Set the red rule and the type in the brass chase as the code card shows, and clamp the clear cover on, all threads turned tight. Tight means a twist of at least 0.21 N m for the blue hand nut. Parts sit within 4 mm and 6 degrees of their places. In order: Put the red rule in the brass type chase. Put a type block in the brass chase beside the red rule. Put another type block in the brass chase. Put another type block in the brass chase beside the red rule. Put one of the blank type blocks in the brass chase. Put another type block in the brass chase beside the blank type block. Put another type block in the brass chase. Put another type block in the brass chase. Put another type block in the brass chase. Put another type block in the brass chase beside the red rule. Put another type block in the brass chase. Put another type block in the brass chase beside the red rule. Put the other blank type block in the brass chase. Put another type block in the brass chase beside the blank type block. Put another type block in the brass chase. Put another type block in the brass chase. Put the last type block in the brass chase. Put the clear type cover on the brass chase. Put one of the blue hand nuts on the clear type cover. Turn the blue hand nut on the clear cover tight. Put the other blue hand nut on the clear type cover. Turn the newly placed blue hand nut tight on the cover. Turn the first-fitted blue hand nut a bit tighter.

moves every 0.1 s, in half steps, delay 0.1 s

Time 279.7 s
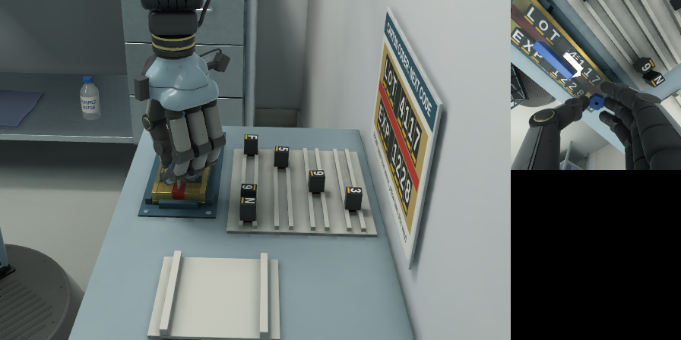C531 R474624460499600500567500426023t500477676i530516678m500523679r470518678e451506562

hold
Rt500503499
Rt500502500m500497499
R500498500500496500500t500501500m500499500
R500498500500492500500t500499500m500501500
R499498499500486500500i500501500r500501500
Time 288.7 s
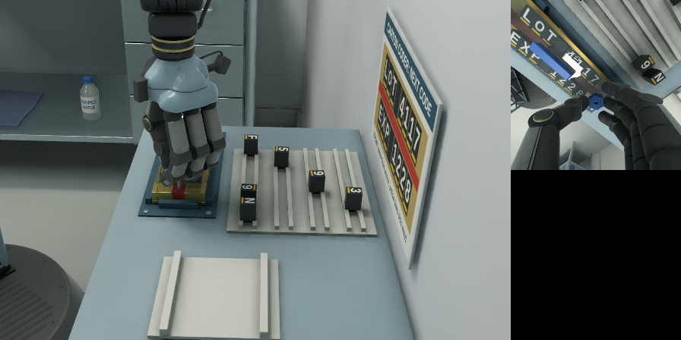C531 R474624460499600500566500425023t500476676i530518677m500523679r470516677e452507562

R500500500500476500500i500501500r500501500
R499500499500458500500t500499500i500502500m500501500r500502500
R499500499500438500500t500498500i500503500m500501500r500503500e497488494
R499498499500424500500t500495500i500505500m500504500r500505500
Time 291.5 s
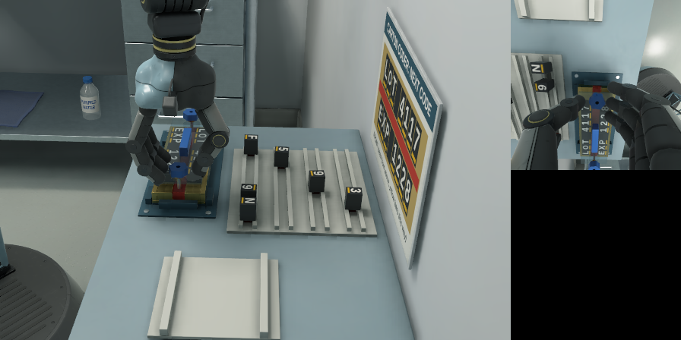C531 R474624460500600500400500494036t500469676i530528678m500528678r470528678e439472531

R499500501500400500500
R497500500501400501500
R497498500501398501500
R500500500501394501500
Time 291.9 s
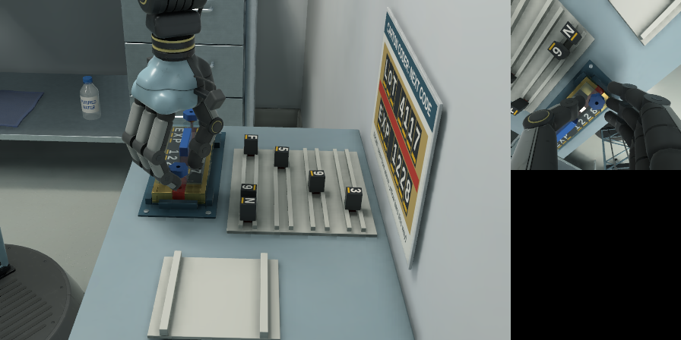C531 R474624460500600500429500429036t500469676i530528678m500528678r470528678e434466522

R500500500501404499500
R497500500501430499500e486488471
R497500500500458500500
R500500503500480500500
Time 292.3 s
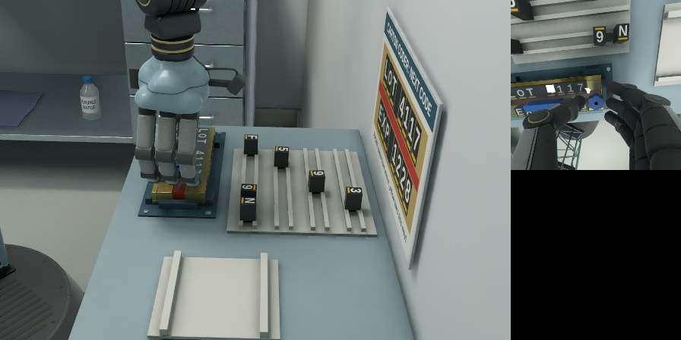C531 R474624460500600500488500401036t500469676i530528678m500528678r470528678e430463513

hold
hold
hold
R500500500500506500500t500504500i500497500m500497500r500497500
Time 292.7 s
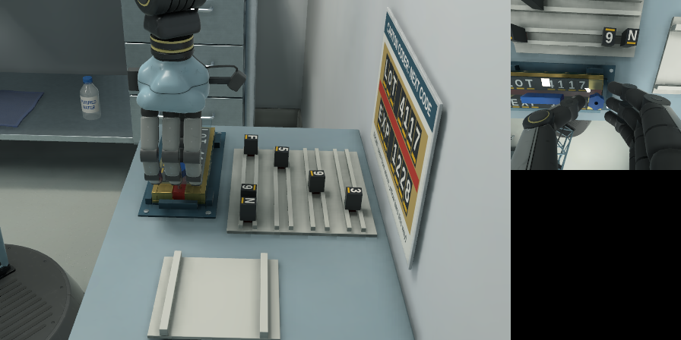C531 R474624460500600500497500400036t500469676i530528678m500528678r470528678e430462513

R499500499500510500500t500505500i500495500m500495500r500495500
R499500499500514500500t500505500r500495500
R500500500500520500500t500505500i500495500m500495500r500495500
R500500500500540500500t500501500i500500501m500499500r500499500
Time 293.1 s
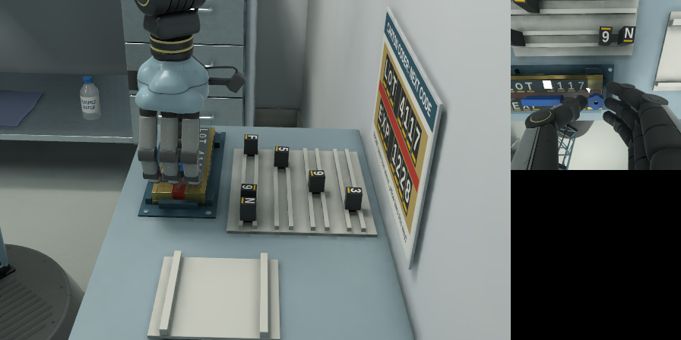C531 R474624460500600500491500400029t500473676i530525678m500525678r470525678e430463513

R500500500500562500500t500504499i500499500m500498500r500498500
R501500499500584500500t500507498i500497499m500497499r500497499
R501500499500598500500t500510496i500495498m500495498r500495498
R501500499500602500500t500509497
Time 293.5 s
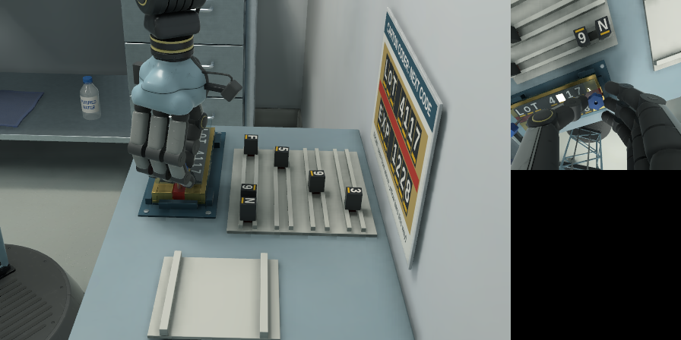C531 R474624460500600500451500413025t500475676i530523678m500523678r470522678e433465519

R501500499500600500500t500509497i500497499m500494498r500497499
R500498497500598500500
R500498497497596500500m500493498
R500498497497596500500
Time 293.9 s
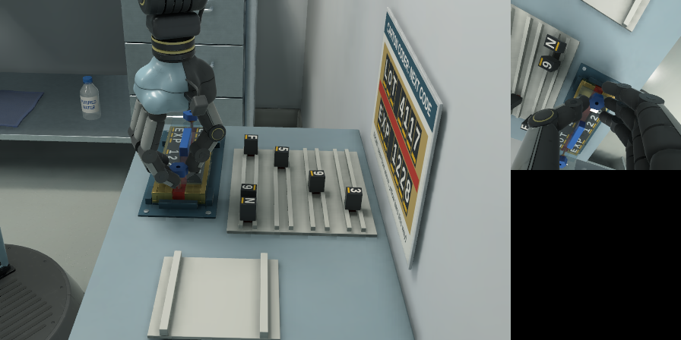C531 R474625460500600501405500469023t500477675i530519676m500524678r470518676e438471529

R499498499500596500500
R499498499500594500500i500499500m500492498
R499498499500592500500
R499498499499592499500
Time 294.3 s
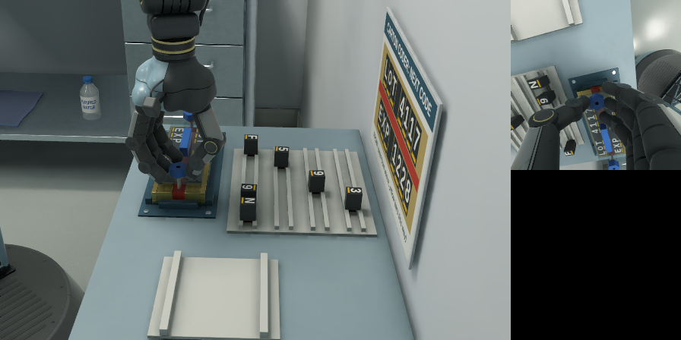C531 R474625459500600500407500537023t500478675i530518676m500524678r470517676e442477537

R499498499499592499500t500507498
R499498499500592500500m500491498r500499500
R499500499500590500500
R499500499500588500500
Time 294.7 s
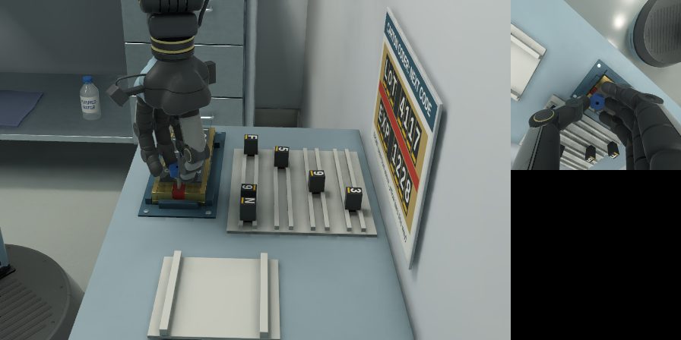C531 R474625459500600500451500587023t500478675i530517676m500524678r470517676e445483544

R499498501500588500500
R500500500500588500500
R499500501500588500500t500505498
R500498500499588499500t500505499m500493498r500501501
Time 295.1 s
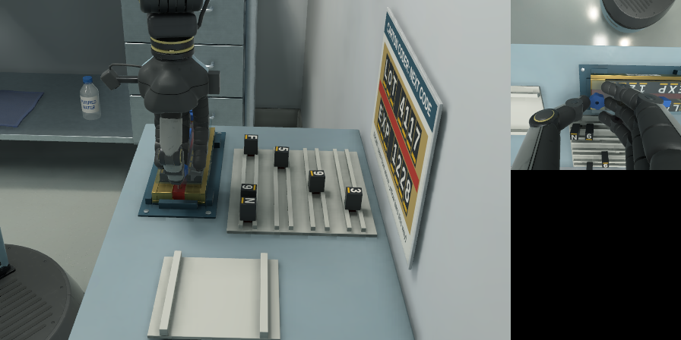C531 R474625459500600500513500599023t500478675i530517676m500524679r470517676e447489550

R500500500499586499500t500504499i500501501m500492498
R500500500500586500500
R500500500500588500500t500504499m500494498r500501500
R500500500500588500500t500503499i500501500
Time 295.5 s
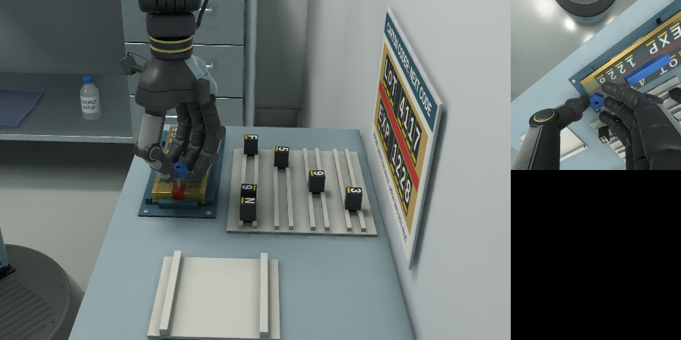C531 R474624459500600500569500572023t500478676i530518677m500524679r470518677e449494554

R499498501500586500500t500502499i500501500m500495498r500502500
R500500500500584500500t500501500m500496499
R500500500500584500500t500502499m500495498e505526520
R499500501499584499500t500505499m500494498r500499500
